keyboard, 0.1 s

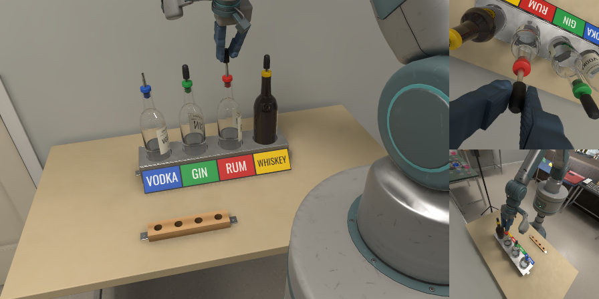R -22 364 905, -11 95 28, -95 -2 -30, 16. Base. Camera 717, -3 60 80, 100 5 0

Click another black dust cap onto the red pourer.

> f6 x6
